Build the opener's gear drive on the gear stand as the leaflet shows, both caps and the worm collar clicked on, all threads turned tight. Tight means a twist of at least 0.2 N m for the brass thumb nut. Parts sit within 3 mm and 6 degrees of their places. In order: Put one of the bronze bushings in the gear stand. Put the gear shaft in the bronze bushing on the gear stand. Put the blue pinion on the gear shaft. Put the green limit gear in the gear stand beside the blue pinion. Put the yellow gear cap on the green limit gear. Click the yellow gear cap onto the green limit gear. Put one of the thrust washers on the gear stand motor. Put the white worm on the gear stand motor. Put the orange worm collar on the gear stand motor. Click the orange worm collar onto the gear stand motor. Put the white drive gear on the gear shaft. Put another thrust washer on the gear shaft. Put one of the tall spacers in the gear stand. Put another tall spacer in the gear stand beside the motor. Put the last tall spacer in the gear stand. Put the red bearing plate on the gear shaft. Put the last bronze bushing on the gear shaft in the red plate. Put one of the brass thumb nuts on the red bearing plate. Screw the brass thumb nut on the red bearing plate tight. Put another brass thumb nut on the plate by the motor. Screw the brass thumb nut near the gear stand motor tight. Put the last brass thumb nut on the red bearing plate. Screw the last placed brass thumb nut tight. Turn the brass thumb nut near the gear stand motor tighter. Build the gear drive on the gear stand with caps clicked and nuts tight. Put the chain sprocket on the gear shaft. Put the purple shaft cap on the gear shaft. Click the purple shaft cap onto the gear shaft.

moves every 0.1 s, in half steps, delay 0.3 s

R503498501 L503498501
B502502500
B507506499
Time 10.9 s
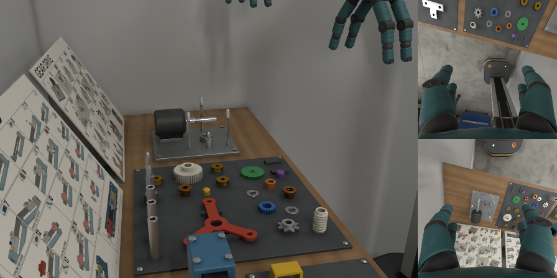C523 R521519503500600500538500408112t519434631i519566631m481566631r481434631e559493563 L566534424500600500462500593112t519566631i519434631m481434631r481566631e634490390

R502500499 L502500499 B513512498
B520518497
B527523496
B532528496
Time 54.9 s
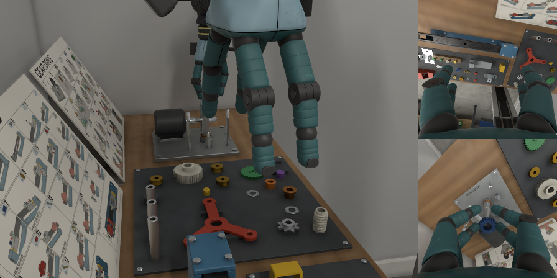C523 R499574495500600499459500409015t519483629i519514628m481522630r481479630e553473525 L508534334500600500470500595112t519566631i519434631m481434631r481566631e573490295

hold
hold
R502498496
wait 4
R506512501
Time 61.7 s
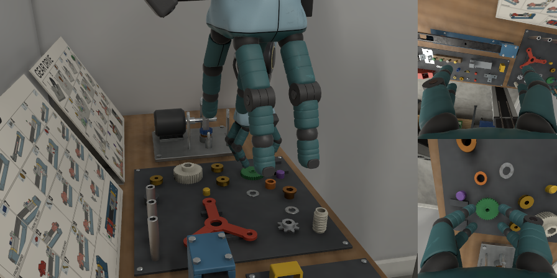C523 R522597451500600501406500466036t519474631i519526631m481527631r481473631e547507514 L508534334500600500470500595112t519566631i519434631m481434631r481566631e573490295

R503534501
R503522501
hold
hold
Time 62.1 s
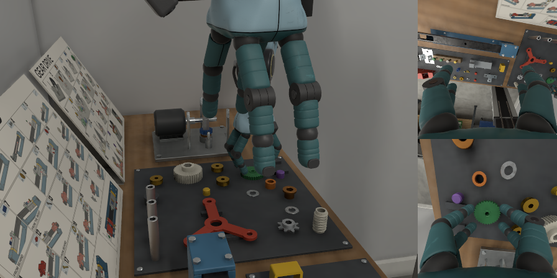C523 R522603451500600501406500466042t519471631i519529631m481528631r481472631e547510512 L508534334500600500470500595112t519566631i519434631m481434631r481566631e573490295

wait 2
Rt500512500i500488500m500487500r500512500
hold
Rt500513500i500488500m500487500r500512500
Rt500504499i500495499m500494498r500505499
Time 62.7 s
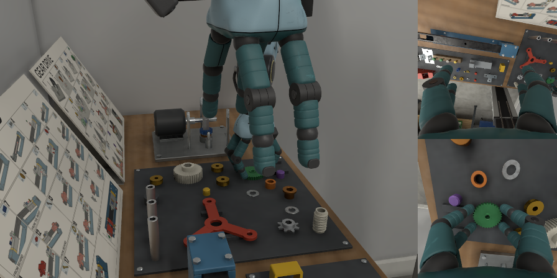C523 R522604450500600501406500466042t519471631i519529631m481528631r481471631e547511511 L508534334500600500470500595112t519566631i519434631m481434631r481566631e573490295

Rt500506497i500491497m500490496r500509497
Rt500508497i500488496m500487495r500512496
Rt500509497i500487495m500486495r500513495
R501504502i500486495m500485495r500514495
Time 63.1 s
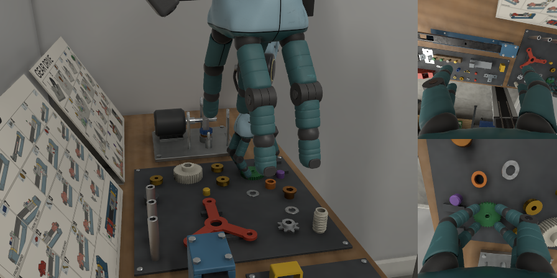C523 R522604450499600501406500466024t519480631i519520631m481520632r481479631e547510512 L508534333500600500470500595112t519566631i519434631m481434631r481566631e573490295

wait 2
R494486506500502500500
R484466516
R460450534500504500500
R441444552500506500500
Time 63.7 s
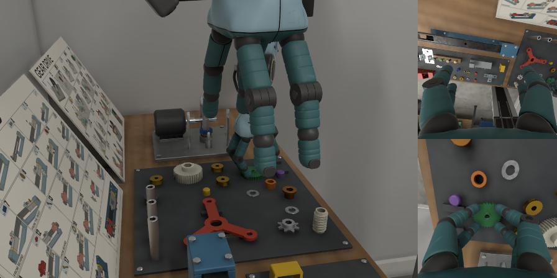C523 R522604451500600501406500466023t519480631i519520631m481520631r481479631e547510512 L508534333500600500470500595112t519566631i519434631m481434631r481566631e573490295

R423442569500510500500
R414440580500512500500
R416436590500514500500
R425432596498514501500
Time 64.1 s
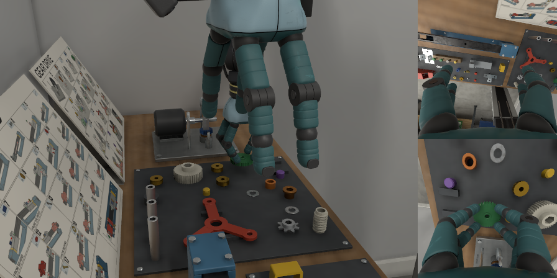C523 R513595458500600500405500469023t519480631i519520631m481520631r481479631e546502516 L508534334500600500470500595112t519566631i519434631m481434631r481566631e573490295

R445430605498512501500
R464438607500512500500
R479478584500510500500
R489522556500508500500
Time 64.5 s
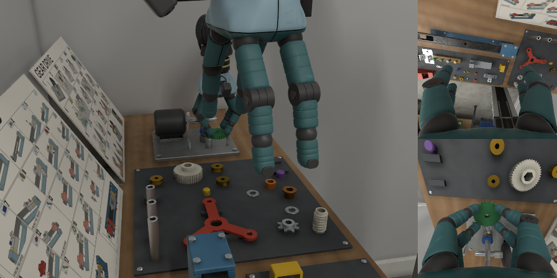C523 R500584474500600500403500477023t520480631i519520631m481520631r481479631e547490521 L508534334500600500470500595112t519566631i519434631m481434631r481566631e573490295

R497546528502506499500
R501546512
R502530503501502502500
hold
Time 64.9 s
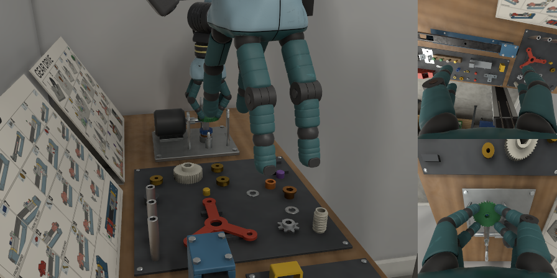C523 R497584486500600499402500482023t520480631i519520631m481520631r481479631e549486522 L508534334500600500470500595112t519566631i519434631m481434631r481566631e573490295

hold
hold
hold
hold
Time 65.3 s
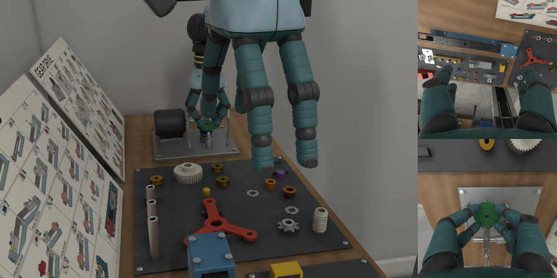C523 R497588486500600500401500483023t520480631i519520631m481520631r481479631e548488522 L508534334500600500470500595112t519566631i519434631m481434631r481566631e573490295

R502508499
R503518498
R504524499
R504522499
R503520498
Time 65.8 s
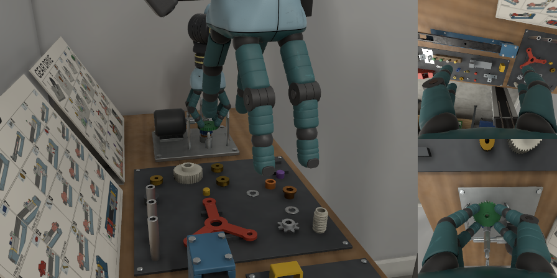C523 R497589486500600500401500483023t520480631i519520631m481520631r481479631e548489522 L508534334500600500470500595112t519566631i519434631m481434631r481566631e573490295

R502518496
R502514499
hold
hold
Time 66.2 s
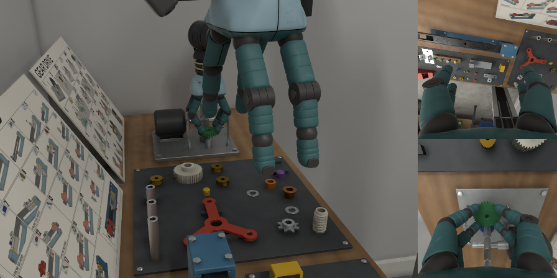C523 R497593486500600500401500483023t520480631i519520631m481520631r481479631e548492521 L508534334500600500470500595112t519566631i519434631m481434631r481566631e573490295

hold
R502504499
R502510499
hold
hold
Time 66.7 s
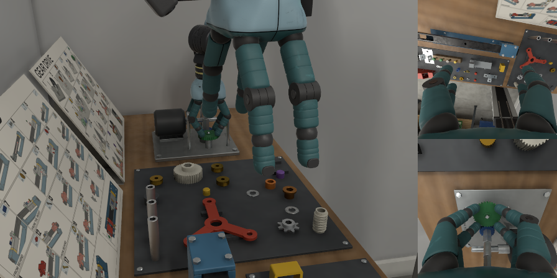C523 R497595486500600500401500483023t520480631i519520631m481520631r481479631e548493520 L508534334500600500470500595112t519566631i519434631m481434631r481566631e573490295

hold
hold
Rt499508498i500488496m500487496r500513496
Rt499503499i500495498m500494498r500506498
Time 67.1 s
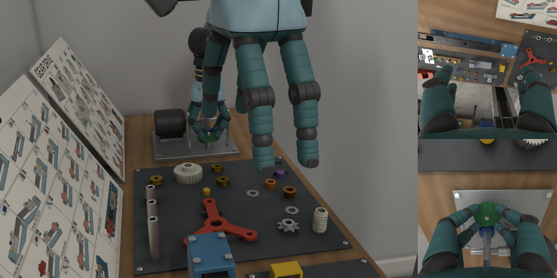C523 R497596486500600500401500483023t520480631i519520631m481520631r481479631e548494520 L508534334500600500470500595112t519566631i519434631m481434631r481566631e573490295

Rt499496500i500503500m500503500r500498500
Rt499494500i500506500m500506500r500495500
Rt499494500i500507500r500494500
Ri500505500r500496500
Rt500499500i500502500
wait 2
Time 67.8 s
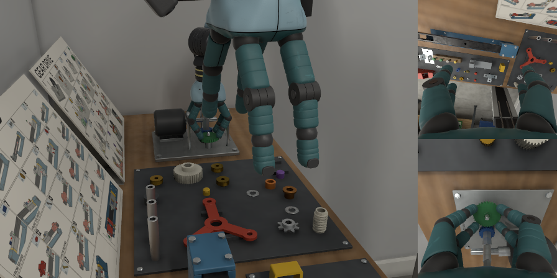C523 R497596486500600500401500483034t518475631i519525631m481525631r481475631e548494520 L508534334500600500470500595112t519566631i519434631m481434631r481566631e573490295

hold
R504478499500498500500
R504456499500492500500
R506428498500482500500
R506412491500472500500
R508416466500464500500
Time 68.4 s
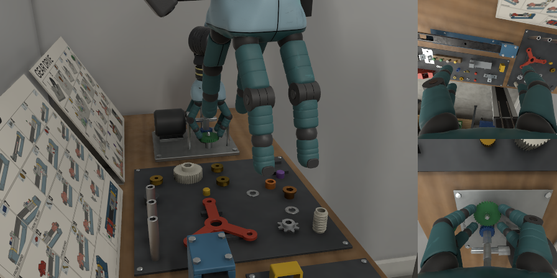C523 R497593486500600500402500482036t518474631i519526631m481526631r481474631e548492521 L508534334500600500470500595112t519566631i519434631m481434631r481566631e573490295

R510436436502458499500
R510470411502456499500
R509500402501454497500
R508520401499454498500
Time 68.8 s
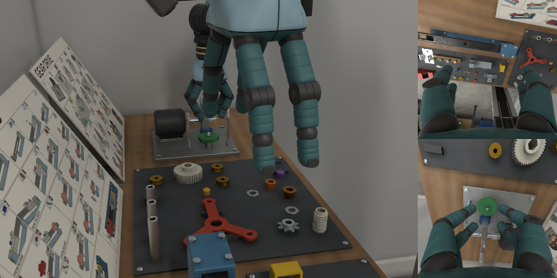C523 R498580480499600500408499460036t518474631i519526631m481526631r481474631e549485523 L508534334500600500470500595112t519566631i519434631m481434631r481566631e573490295

R508528401500454500500e468572459
R509532402500454500500
R509532402500454500500
R509534402498454501500
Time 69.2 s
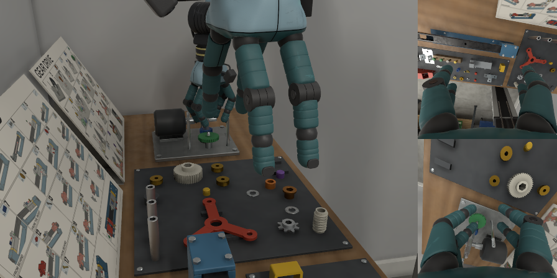C523 R499582465500600500420500440036t518474631i519526631m481526631r481474631e545495518 L508534334500600500470500595112t519566631i519434631m481434631r481566631e573490295

R508534401498454501500
R507536399498454501500
R507536399501456502500
R505534405501462502500
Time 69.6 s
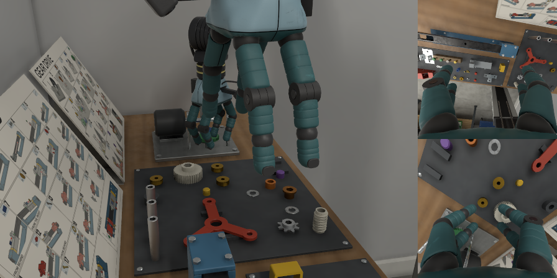C523 R500589447500600500441500419036t518474631i519526631m481526631r481474631e539507509 L508534334500600500470500595112t519566631i519434631m481434631r481566631e573490295

R506532416499468503500
R505530439498476501500
R504526463498484501500
R503518483
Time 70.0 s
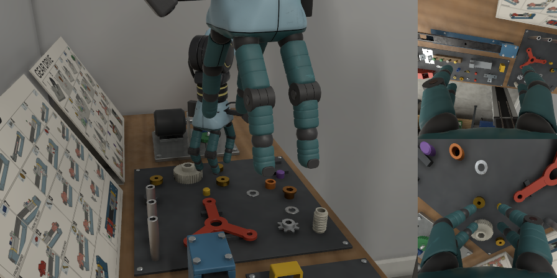C523 R500594433500600501459501409036t518474631i519526631m481526631r481474631e535516497 L508534333500600500470500595112t519566631i519434631m481434631r481566631e573490295

hold
hold
hold
hold
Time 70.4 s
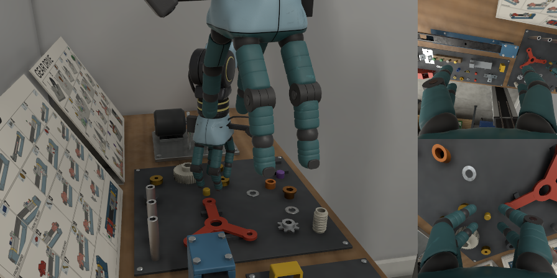C523 R500598428500600500465500406036t518474631i519526631m481526631r481474631e534518493 L508534333500600500470500595112t519566631i519434631m481434631r481566631e573490295

hold
hold
hold
R501500502
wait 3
R503508501t500505500i500495500m500494500r500505500
R503518501
R506526501t500505500i500495500r500505500
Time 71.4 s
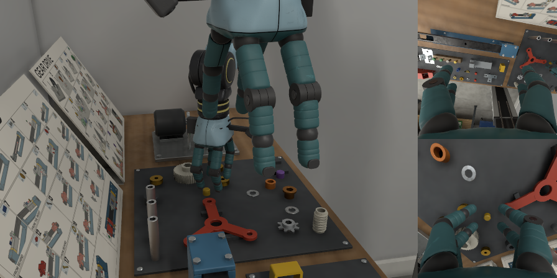C523 R500598428500600500465500406036t518474631i519526631m481526631r481474631e534519493 L508534333500600500470500595112t519566631i519434631m481434631r481566631e573490295

R504528499i500497499m500496499r500503499
R503526501t500505499i500492498m500491498r500508498
R503522501t500502499i500497499m500496499r500503499
R501514502t500500501i500500501m500501500r500500501
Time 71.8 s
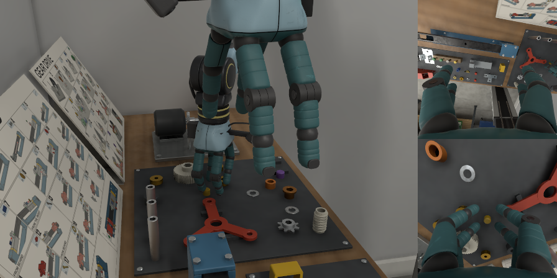C523 R500602428500600500465500406025t518480631i519521631m481520631r481479631e535520491 L508534333500600500470500595112t519566631i519434631m481434631r481566631e573490295

Rt500498501i500502501m500504501
Rr500498501
hold
hold
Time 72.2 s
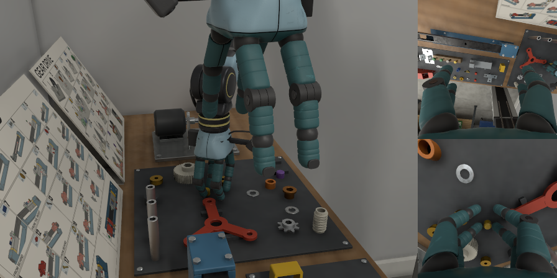C523 R500605428500600500465500406022t518481631i519519631m481518631r481481631e535521491 L508534333500600500470500595112t519566631i519434631m481434631r481566631e573490295

Rt500501500i500499501m500498501r500502501
Ri500499501
Ri500499500
Rt500501500m500498501r500502501
R502500499m500497500
Rm500497500r500502501
Rm500496500r500503500
Rm500496499
Rm500496499
Rm500496499
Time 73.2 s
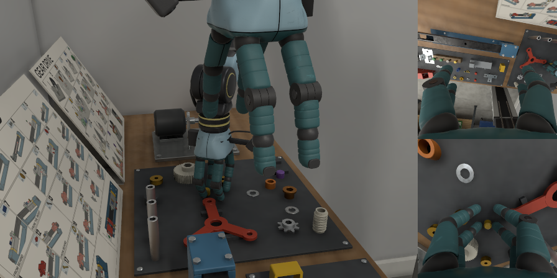C523 R500605429500600500465500406020t518482631i519518631m481515632r481482633e535521490 L508534334500600500470500595112t519566631i519434631m481434631r481566631e573490295

hold
Rm500496499
Rm500496499
Rm500496499r500501500
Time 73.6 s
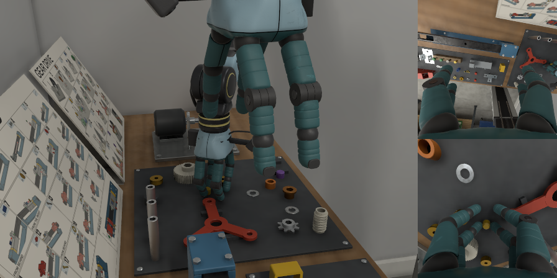C523 R500605429500600500465500406020t518482631i519518631m481512632r481483633e535521490 L508534333500600500470500595112t519566631i519434631m481434631r481566631e573490295

R502490499m500496499
R502472499500502500500m500495499
R501450512500508500500
R501436533500516500500m500496498
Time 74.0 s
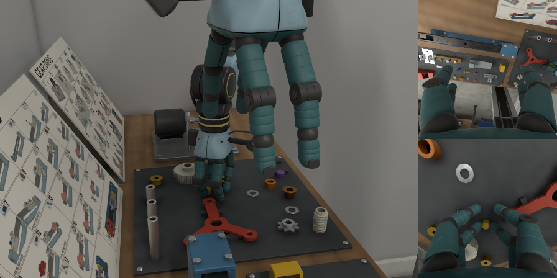C523 R500605428500600500465500406020t518482631i519518631m481511631r481482633e535521490 L508534333500600500470500595112t519566631i519434631m481434631r481566631e573490295

R503432561500524500500
R502436588500532500500m500498499
R501444608499538498500m500499499
R500454618499540498500r500502500
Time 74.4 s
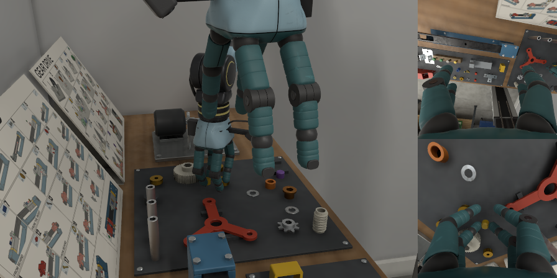C523 R500597431499600500460500408020t518482631i519518631m481509631r481481634e535517497 L508534333500600500470500595112t519566631i519434631m481434631r481566631e573490295

R499464624501542497500
R499476626502542499500
R499488626502540499500
R499500624500538500500
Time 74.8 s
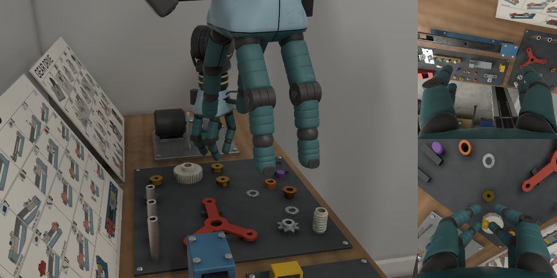C523 R500588449499600499441499419020t518482631i519518631m481510631r481481634e541505511 L508534334500600500470500595112t519566631i519434631m481434631r481566631e573490295

R500508614500534500500
R500512599500528500500
R500514575502520499500
R501518548503512501500
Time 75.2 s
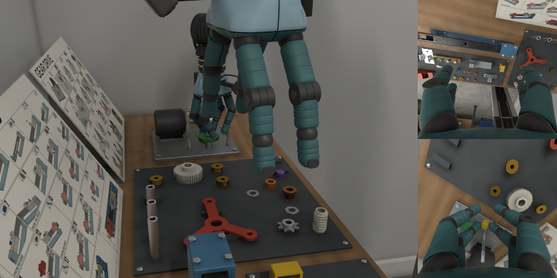C523 R500586470500600500424500435020t518482631i519518631m481510631r481481634e547493520 L508534334500600500470500595112t519566631i519434631m481434631r481566631e573490295

R502518525503508501500
hold
hold
hold
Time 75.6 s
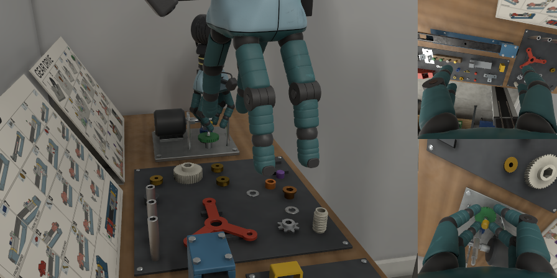C523 R500589482500600500417500444020t518482631i519518631m481510631r481481634e548490521 L508534334500600500470500595112t519566631i519434631m481434631r481566631e573490295

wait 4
R501498497
hold
hold
hold
R501508497
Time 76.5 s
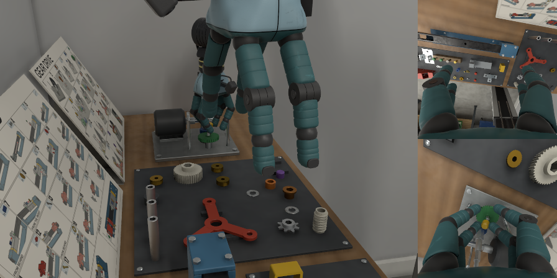C523 R500590482500600501417500445020t518482631i519518631m481510631r481481634e548491521 L508534334500600500470500595112t519566631i519434631m481434631r481566631e573490295

R499518496
R499524496
R501524497498500501500
hold
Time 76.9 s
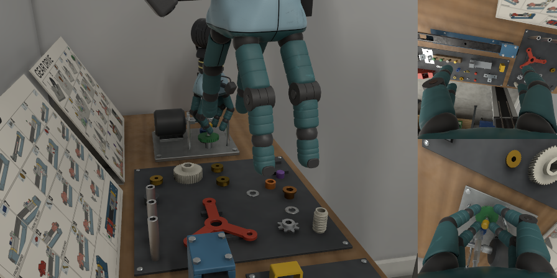C523 R499592482500600501417500445020t518482631i519518631m481510631r481481634e548492521 L508534334500600500470500595112t519566631i519434631m481434631r481566631e573490295

R503508501m500500501
hold
Rm500499501
Rm500498500
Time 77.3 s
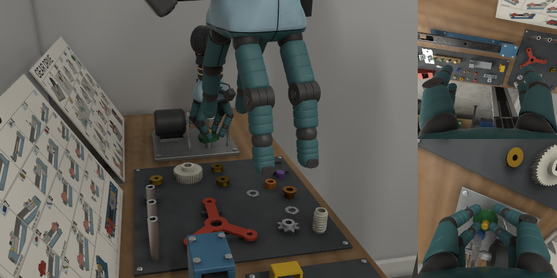C523 R499595482500600500417500445020t518482631i519518631m481510631r481481634e548494520 L508534334500600500470500595112t519566631i519434631m481434631r481566631e573490295

Rm500497499
Rm500499499r500501500
Rm500501500r500499500
Rt500498500i500502500m500503500r500498500
Rm500504500r500496500
Rt500499500i500501500
Rm500507500r500497499
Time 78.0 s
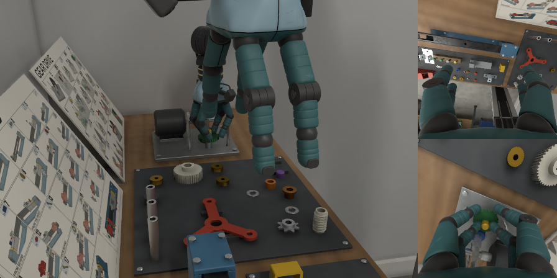C523 R499595482500600500417500445020t518482631i519518631m481511632r481481634e548494520 L508534334500600500470500595112t519566631i519434631m481434631r481566631e573490295

Rt500501500i500499500r500500498
Rr500502498
Rm500502499r500503498
hold
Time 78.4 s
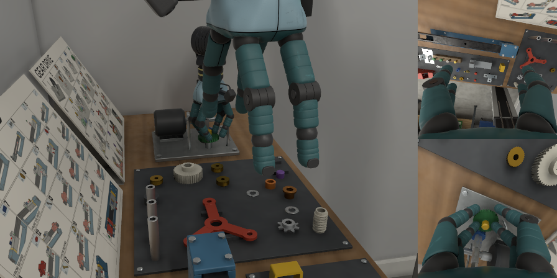C523 R499595482500600500417500445023t518481631i519519631m481517632r481478633e548494520 L508534334500600500470500595112t519566631i519434631m481434631r481566631e573490295

Rr500502499
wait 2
R506488501
R508480502
R508478502
R506480501
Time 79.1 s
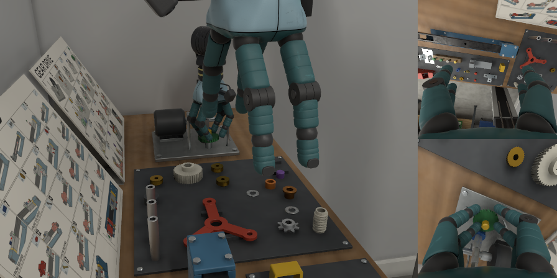C523 R499595482500600500417500445021t518481631i519519631m481519631r481481631e548494520 L508534334500600500470500595112t519566631i519434631m481434631r481566631e573490295

hold
hold
hold
hold
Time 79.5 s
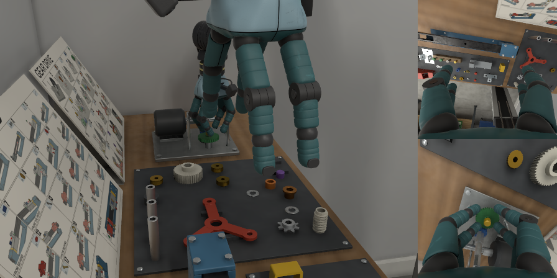C523 R500592482500600500417500445021t518481631i519519631m481519631r481481631e548491521 L508534334500600500470500595112t519566631i519434631m481434631r481566631e573490295

Rt500506500i500495500m500496500r500505500
hold
Rt500506500i500495500m500496500r500505500
Rt500506500i500495500m500496500r500505500
Rt500506500i500495500m500496500r500505500
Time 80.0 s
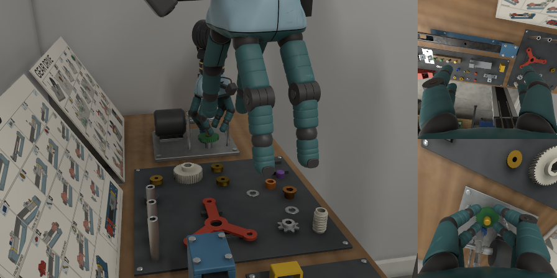C523 R500591482500600500417500445013t518486631i519515631m481516631r481484631e548491521 L508534334500600500470500595112t519566631i519434631m481434631r481566631e573490295

R502498499t500506500i500495500m500496500r500505500
Rt500506500i500495500m500496500r500505500
Ri500495500m500496500r500505500
R502502499i500495500m500496500r500505500
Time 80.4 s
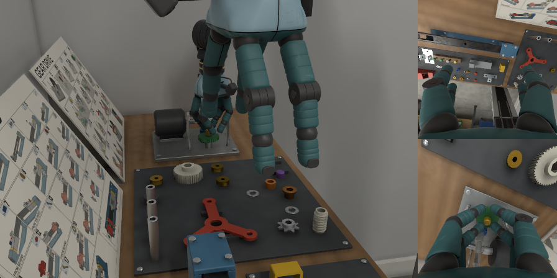C523 R500591482500600500417500445001t518493631i519510631m481512631r481490631e548491521 L508534334500600500470500595112t519566631i519434631m481434631r481566631e573490295

R503510501m500496500r500504500
R503516501m500496500
R503520501t500504498i500496498m500498499r500503499
R502520499t500506498i500493497m500496498r500506498
